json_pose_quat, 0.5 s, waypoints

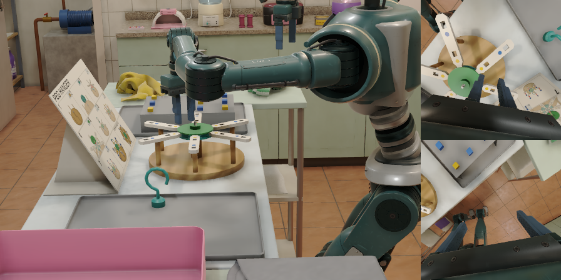R 364 -313 275, 0 0 -100, 0 -100 0, 110. L 469 191 160, 0 0 -100, 50 87 0, 30. Base. Camera -362 1761 697, 41 -85 -32, -90 -43 -3
{"right": {"position": [0.364, -0.313, 0.275], "rotation": [0.001, -1.000, 0.000, 0.000], "gripper": 0.110}, "left": {"position": [0.469, 0.191, 0.160], "rotation": [0.001, -0.257, -0.966, 0.002], "gripper": 0.030}, "base": [0.000, 0.000, 0.000]}

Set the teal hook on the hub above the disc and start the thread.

{"left": {"position": [0.445, 0.346, 0.142], "rotation": [0.005, 0.074, -0.997, -0.002]}}
